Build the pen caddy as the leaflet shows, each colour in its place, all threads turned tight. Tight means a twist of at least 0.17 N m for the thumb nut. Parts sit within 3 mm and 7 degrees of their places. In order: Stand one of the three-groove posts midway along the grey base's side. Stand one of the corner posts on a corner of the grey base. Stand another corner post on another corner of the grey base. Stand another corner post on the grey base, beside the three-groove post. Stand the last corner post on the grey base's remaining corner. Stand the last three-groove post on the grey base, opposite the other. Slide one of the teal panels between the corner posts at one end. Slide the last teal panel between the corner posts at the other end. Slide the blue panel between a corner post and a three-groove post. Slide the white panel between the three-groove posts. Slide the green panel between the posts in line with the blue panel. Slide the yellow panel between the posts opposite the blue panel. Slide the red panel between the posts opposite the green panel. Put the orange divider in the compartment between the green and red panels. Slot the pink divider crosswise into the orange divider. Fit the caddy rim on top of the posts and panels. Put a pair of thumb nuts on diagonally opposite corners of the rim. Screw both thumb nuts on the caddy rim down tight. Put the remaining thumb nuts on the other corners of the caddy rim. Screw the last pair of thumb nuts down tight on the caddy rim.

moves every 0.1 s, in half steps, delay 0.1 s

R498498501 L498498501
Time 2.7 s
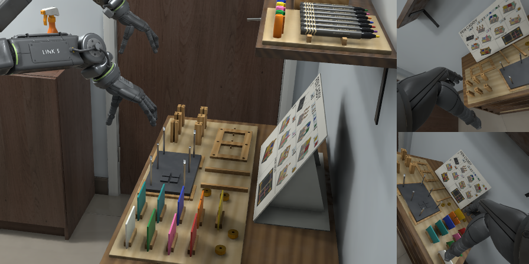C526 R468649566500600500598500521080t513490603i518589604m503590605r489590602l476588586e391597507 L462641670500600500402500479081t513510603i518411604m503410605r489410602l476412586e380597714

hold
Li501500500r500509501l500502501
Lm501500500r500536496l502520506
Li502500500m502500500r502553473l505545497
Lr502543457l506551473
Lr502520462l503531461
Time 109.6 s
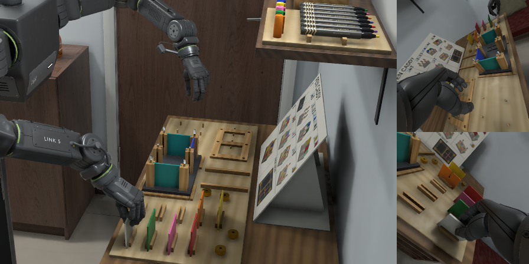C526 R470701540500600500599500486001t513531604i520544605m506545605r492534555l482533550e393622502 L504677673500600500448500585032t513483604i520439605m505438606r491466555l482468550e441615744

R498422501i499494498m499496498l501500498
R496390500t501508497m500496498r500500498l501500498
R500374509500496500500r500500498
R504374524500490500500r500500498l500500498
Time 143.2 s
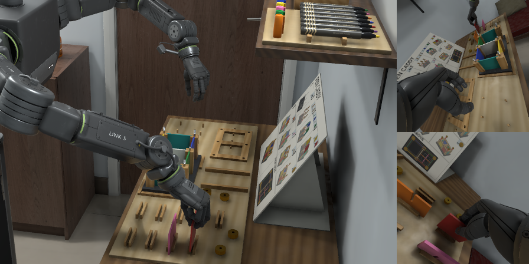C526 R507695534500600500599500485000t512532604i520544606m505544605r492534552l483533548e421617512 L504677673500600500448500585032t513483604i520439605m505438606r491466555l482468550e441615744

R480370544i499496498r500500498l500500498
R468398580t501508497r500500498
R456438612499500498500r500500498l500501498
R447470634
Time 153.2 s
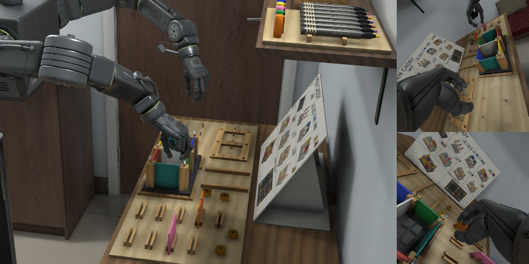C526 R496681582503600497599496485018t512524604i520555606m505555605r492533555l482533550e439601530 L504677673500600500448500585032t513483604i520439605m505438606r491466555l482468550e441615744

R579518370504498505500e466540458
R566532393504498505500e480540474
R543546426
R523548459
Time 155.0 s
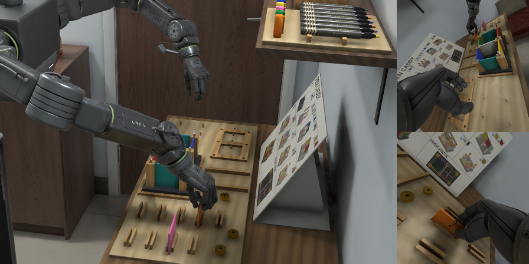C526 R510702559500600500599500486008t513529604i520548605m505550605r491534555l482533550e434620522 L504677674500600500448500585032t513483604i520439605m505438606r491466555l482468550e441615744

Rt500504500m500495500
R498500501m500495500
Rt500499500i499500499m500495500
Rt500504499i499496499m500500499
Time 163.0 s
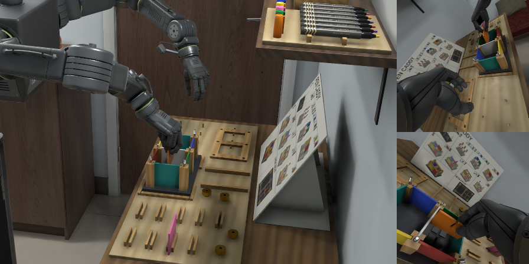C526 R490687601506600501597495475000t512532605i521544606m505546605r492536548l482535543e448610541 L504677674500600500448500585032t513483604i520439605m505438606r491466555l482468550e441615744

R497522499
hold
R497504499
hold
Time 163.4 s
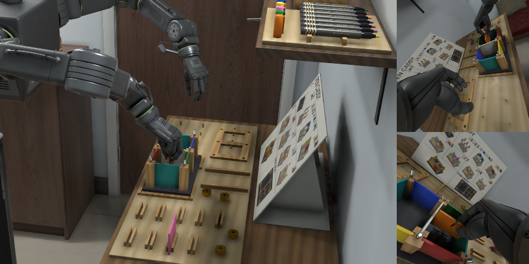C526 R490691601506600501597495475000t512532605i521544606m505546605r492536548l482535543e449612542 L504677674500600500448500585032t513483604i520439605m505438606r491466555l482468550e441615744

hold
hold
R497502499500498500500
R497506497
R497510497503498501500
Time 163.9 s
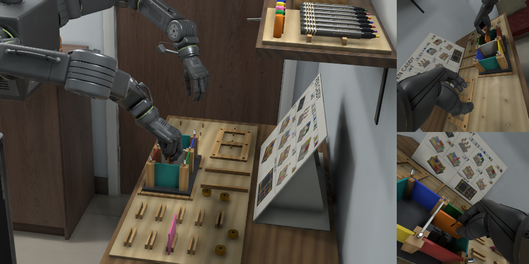C526 R490692601506600501597495475000t512532605i521544606m505546605r492536548l482535543e449613542 L504677674500600500448500585032t513483604i520439605m505438606r491466555l482468550e441615744

R498512496
R499514498
R499514498500500500500
R497514499
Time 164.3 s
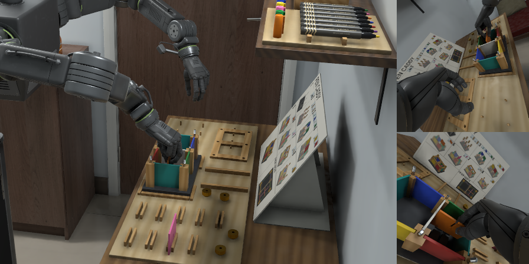C526 R490693601505600502597495476000t512532605i521544606m505546605r492536548l482535543e449614541 L504677674500600500448500585032t513483604i520439605m505438606r491466555l482468550e441615744

R497512499
R497512499
R497510499
R497508499t503509497i498494498
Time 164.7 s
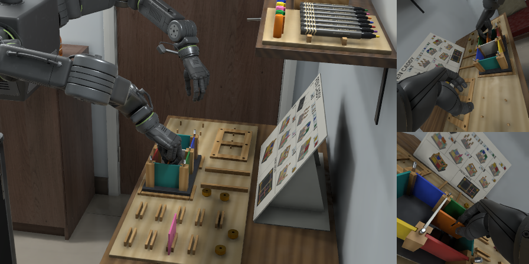C526 R490696601505600502597496476000t512532605i521544606m505546605r492536548l482535543e449616542 L504677674500600500448500585032t513483604i520439605m505438606r491466555l482468550e441615744

R497508499
R497506499
hold
hold
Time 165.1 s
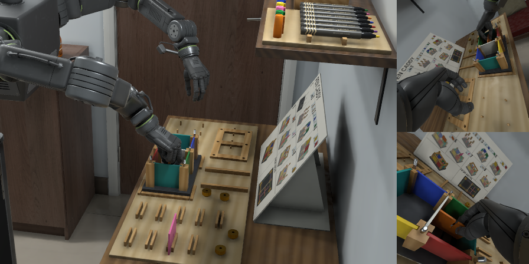C526 R490698601505600502597495476000t513532605i520544606m505546605r492536548l482535543e449617542 L504677674500600500448500585032t513483604i520439605m505438606r491466556l482468550e441615744

hold
R499502498497500499500
R499504498496500500500t501507498i499495498m500498499
Rt500502499i500498499m500499499
Rt500499500i500501500m500501500
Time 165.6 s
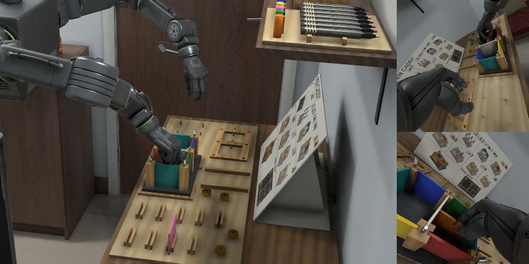C526 R490698601505600501597495476000t513532605i520544606m505546605r492536548l482535543e450617542 L504677674500600500448500585032t513483604i520439605m505438606r491466555l482468550e441615744

Rt500499500i500502500m500501500
Rt500498500i500502500m500502500
Rt500498500i500503500m500503500
Rt501495500i499507500m500506500r500499501l500500501
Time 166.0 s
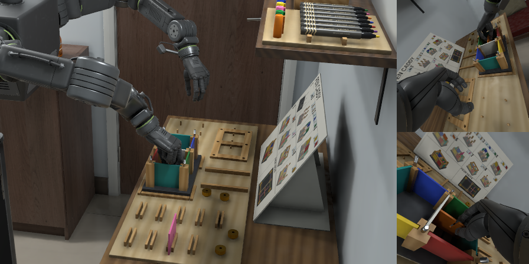C526 R490699601505600500597495476004t512530605i521545606m505547605r492536548l482535543e450617543 L504677674500600500448500585032t513483604i520439605m505438606r491466555l482468550e441615744

Rt500495500i499509500m500506500r500498503l501498502
Rt500496500r500498503l500498504
Ri500503500r500499505l500499503
Rr500500504
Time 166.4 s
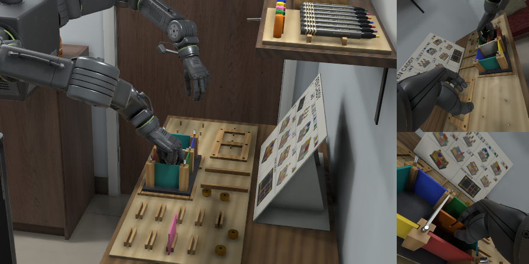C526 R490699601505600500597495476016t512525605i520554606m505554605r492534550l482533545e450617543 L504677674500600500448500585032t513483604i520439605m505438606r491466555l482468550e441615744

Rr500500503l501500501
Rr500500502l500500501
Rl500500501
Rr500500501l500500501
Rl500500501
Rl500500501
Rl500500502
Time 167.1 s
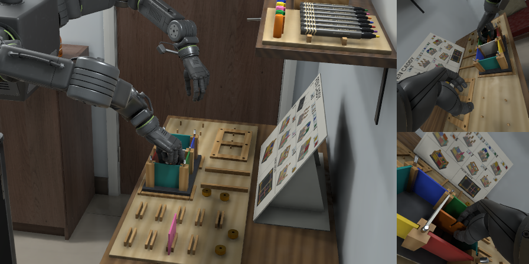C526 R490699601505600500597495476017t512524605i520554606m505554605r492534555l482533549e450617543 L504677674500600500448500585032t513483604i520439605m505438606r491466555l482468550e441615744

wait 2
R497470499e497476499
R496438495e491456491 Le504506498
R498406481e479436472
R499392459e462430449
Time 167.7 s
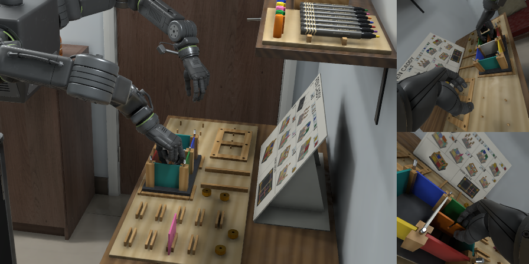C526 R490695601505600500597495476017t512524605i520554606m505554605r492534555l482533550e449614542 L504677674500600500448500585032t513483604i520439605m505438606r491466556l482468550e441616744

R500420419501496502500e441444423
R504456382e421466404
R505486355500494504500e405494392
R506500344500494504500e397520393
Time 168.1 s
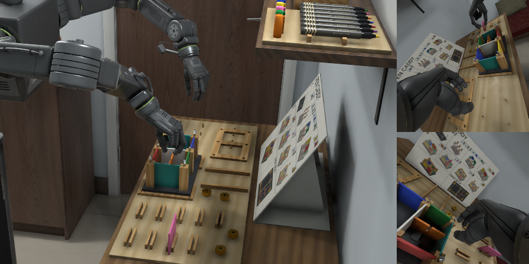C526 R490681591505600500597495477017t512524605i520554606m505554605r492534555l482533550e441605531 L504677674500600500448500585032t513483604i520439605m505438606r491466555l482468550e441615744

R504502340499494503500e388530399
R504504340499494503500e388538412
R504506340499494503500
R505506342499492503500e399536442
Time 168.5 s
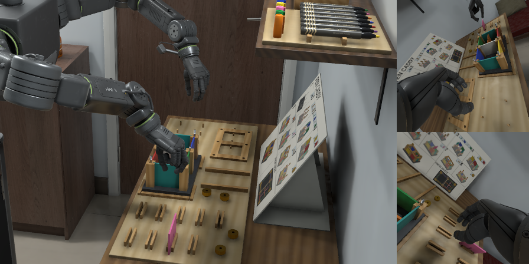C526 R492681568503600501598497480017t512524605i520554606m505554605r492534555l482533550e423608514 L504677673500600500448500585032t513483604i520439605m505438606r491466556l482468550e441615744

R504512344499492503500
R505522355
R502540389498496501500
R500550432
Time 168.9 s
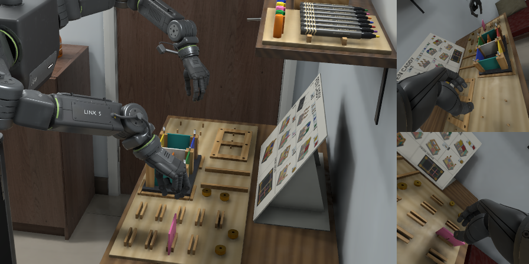C526 R493684540501600501599500485017t512524605i520554606m505554605r492534555l482533550e408614506 L504677673500600500448500585032t513483604i520439605m505438606r491466555l482468550e441615744

R499540468
hold
hold
hold
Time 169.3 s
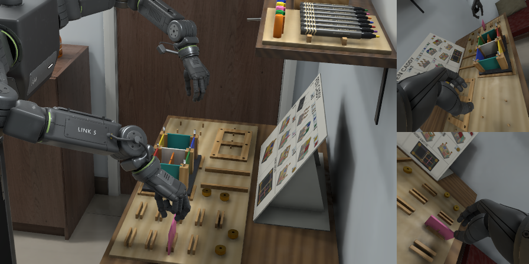C526 R493690531500600500599500486017t512524605i520554606m505554605r492534555l482533550e407616505 L504677673500600500448500585032t513483604i520439605m505438606r491466556l482468550e441615744

R498500501
hold
R499512503
R499534503
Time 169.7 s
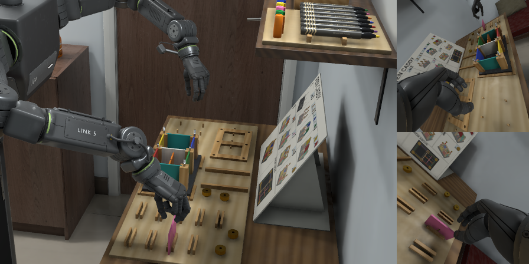C526 R493691531500600500599500486017t512524605i520554606m505554605r492534555l482533550e407617505 L504677673500600500448500585032t513483604i520439605m505438606r491466556l482468550e441615744

R499554503t500506500i500493500m501496501
R499566503499500503500
R499556503t500506500i500493499m500495500
R497536503t500506499i500493499m500494499
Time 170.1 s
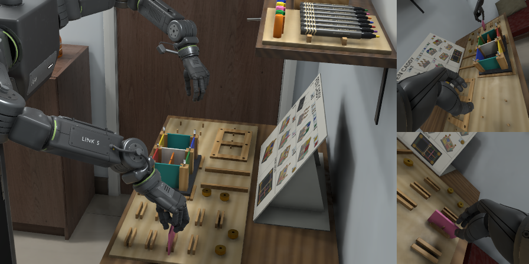C526 R494699531500600500599500486008t512529605i520549606m506551606r492534555l482533550e409619506 L504677673500600500448500585032t513483604i520439605m505438606r491466555l482468550e441615744

Rt500505500i500494500m500494500
Rt500502500i500497500m500495500
Rm500499500
Rt501507497i498496498m500499498l501500499
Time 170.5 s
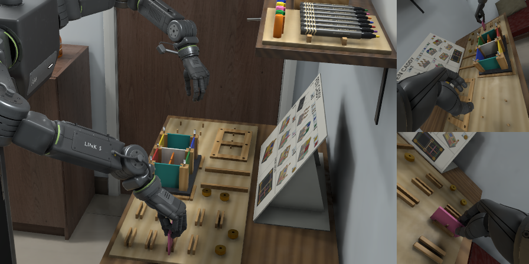C526 R494702531499600500599501486001t512531605i521544606m505545606r492534555l482533550e411621507 L504677673500600500448500585032t513483604i520439605m505438606r491466555l482468550e441615744

Rt502513495i499496498m499497497r500500498l501500498
Rt502516494m499496497
Rt502514495i499495498r500500497l501500498
R498500501m500497499l500500498
Rr500500498l500500498
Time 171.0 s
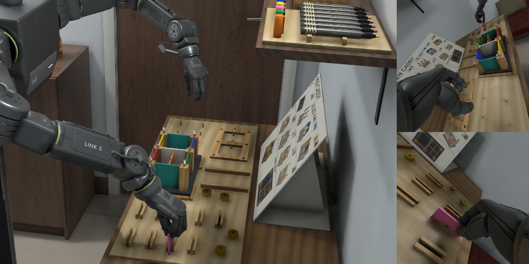C526 R494703531499600500599501486000t512531605i520543606m505544604r492534553l483533548e411621507 L504677673500600500448500585032t513483604i520439605m505438606r491466555l482468550e441615744

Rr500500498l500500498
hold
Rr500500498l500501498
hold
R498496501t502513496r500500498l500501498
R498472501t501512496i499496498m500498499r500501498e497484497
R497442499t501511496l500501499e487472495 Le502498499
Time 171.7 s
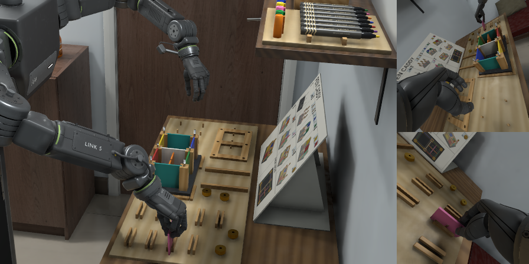C526 R494702531499600500599501486000t512531605i520543606m505544604r492534549l482534544e411621507 L504677673500600500448500585032t513483604i520439605m505438606r491466555l482468550e441615744

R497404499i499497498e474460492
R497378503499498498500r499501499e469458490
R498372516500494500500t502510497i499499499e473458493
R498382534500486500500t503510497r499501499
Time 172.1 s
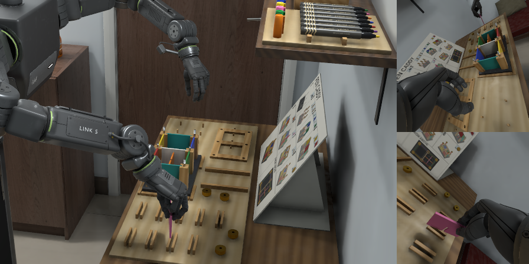C526 R494687531500600500599500486000t511531604i520542605m505546605r492535547l482535543e407616505 L504677673500600500448500585032t513483604i520439605m505438606r491466556l482468550e441616744

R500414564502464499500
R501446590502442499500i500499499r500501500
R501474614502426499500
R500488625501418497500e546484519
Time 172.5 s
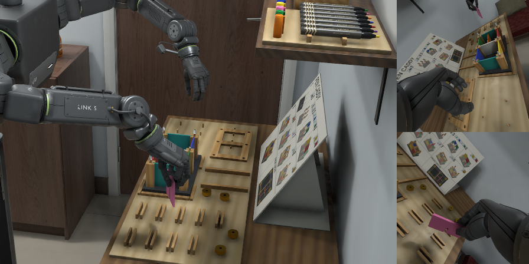C526 R494674540500600500600500502000t511531605i519542605m505546605r491536547l482535543e406611505 L504677673500600500448500585032t513483604i520439605m505438606r491466556l482468550e441616744

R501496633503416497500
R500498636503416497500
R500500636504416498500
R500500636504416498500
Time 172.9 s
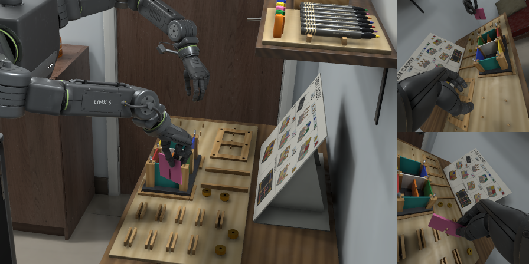C526 R494673563501600501586499552000t511531605i520542605m505546605r491536547l482535543e414609509 L504677673500600500448500585032t513483604i520439605m505438606r491466556l482468550e441616744

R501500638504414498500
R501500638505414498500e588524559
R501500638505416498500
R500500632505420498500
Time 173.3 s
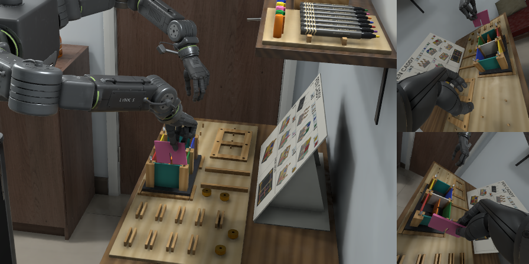C526 R495673585501600502552498586000t511531605i520542605m505546605r491536547l482535543e427611516 L504677673500600500448500585032t513483604i520439605m505438606r491466555l482468550e441616744

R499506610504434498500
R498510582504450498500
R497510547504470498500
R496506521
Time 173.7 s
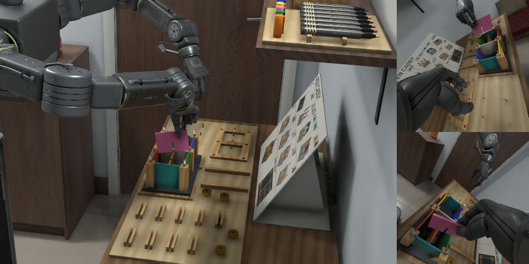C526 R495674603500600504518496598000t511531605i520542605m505546605r491536547l482535543e439616527 L504677674500600500448500585032t513483604i520439605m505438606r491466556l482468550e441616744

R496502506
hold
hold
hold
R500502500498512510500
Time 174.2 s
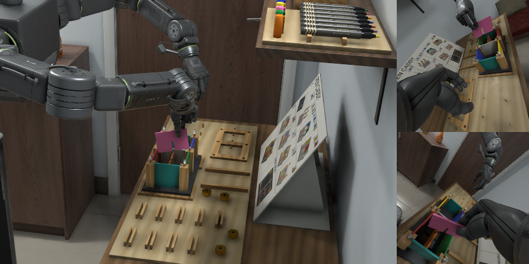C526 R495675604500600505514495599000t511531605i520542605m505546605r491536547l482535543e441618529 L504677674500600500448500585032t513483604i520439605m505438606r491466556l482468550e441616744

R500504500497522519500e510490513
R502506499496530526500
R502508499497532528500
R503516501499524527500
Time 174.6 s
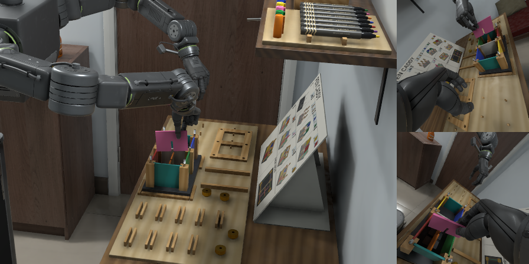C526 R495676604491599504526499597000t511531605i520542606m505546605r491536547l482535543e442617530 L504677674500600500448500585032t513483604i520439605m505438606r491466556l482468550e441615744

R503524501500514524500
R502520499501506517500
Rt504510497i500500499m500496498
R497504499
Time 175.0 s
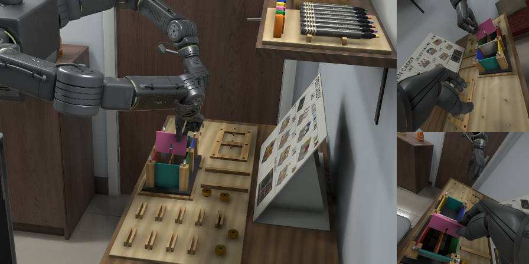C526 R496679605478597505534503594000t511531605i520542606m505546605r491536547l482535543e444618533 L504677674500600500448500585032t513483604i520439605m505438606r491466555l482468550e441615744

hold
hold
hold
R499500498502498499500
R498502496503494501500
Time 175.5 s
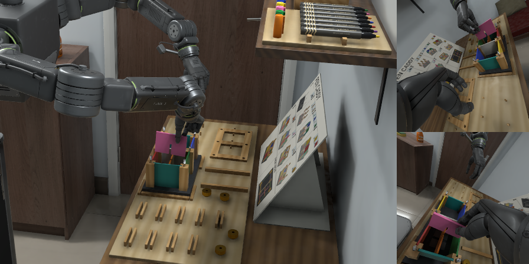C526 R496679605478597505534503594000t512531605i520543606m506545605r491536547l482535543e444619533 L504677674500600500448500585032t513483604i520439605m505438606r491466555l482468550e441615744

R497504497503492501500
R497506499
R497508499
R502506499
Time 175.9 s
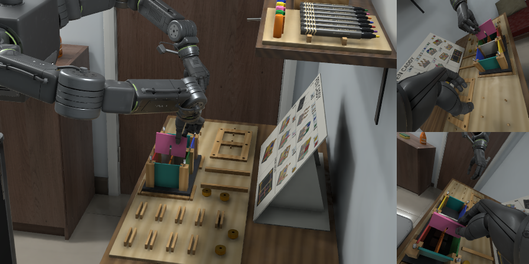C526 R496680604477597506532502595000t512531605i520543606m506545605r491536547l482535543e444620534 L504677674500600500448500585032t513483604i520439605m505438606r491466556l482468550e441615744

R502506499500500496500
R497504499500500491500
R493504499499500487500
R489504500499500487500e497490493
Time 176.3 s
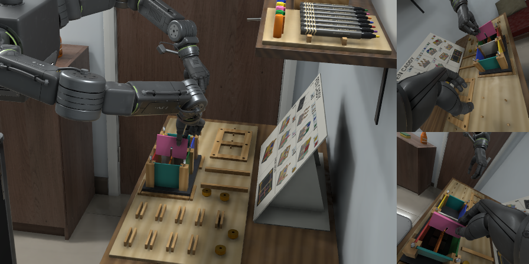C526 R496681605479598506531501595000t512532605i520543606m506545605r491536547l482535543e444621534 L504677674500600500448500585032t513483604i520439605m505438606r491466556l482468550e441615744

R491504500
hold
hold
hold
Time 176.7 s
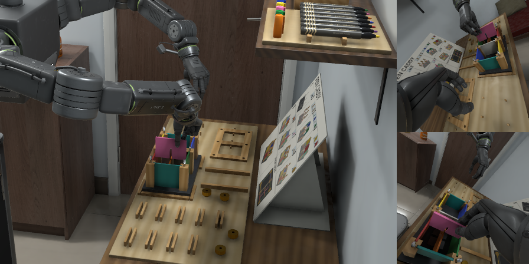C526 R495682605484599505531500595000t512532605i520543606m506545605r491536547l482535543e443620532 L504677674500600500448500585032t513483604i520439605m505438606r491466556l482468550e441616744

hold
hold
hold
R497498497
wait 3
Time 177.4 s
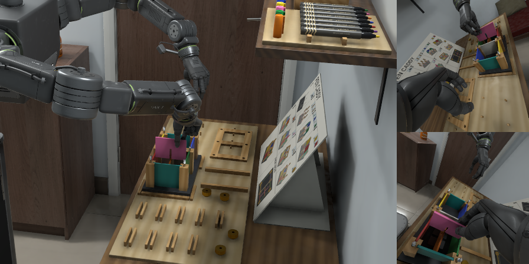C526 R495682604484599505531500595000t513532605i520543606m506545605r491536547l482535543e443619532 L504677674500600500448500585032t513483604i520439605m505438606r491466556l482468550e441616744

R497512499503496501500t501510497i500499499m499496498
R499524498503492501500
R499536498503492501500
R499540498
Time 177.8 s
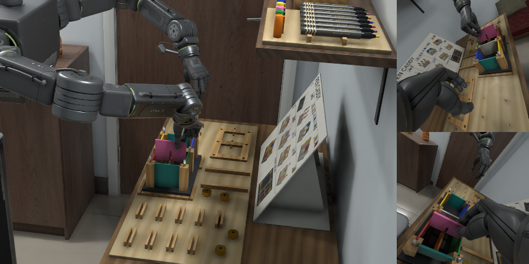C526 R495685604483598506528499596000t512532605i520543606m505545605r491536547l482535543e443621533 L504677674500600500448500585032t513483604i520439605m505438606r491466556l482468550e441616744

R497532499
R497518499
hold
hold
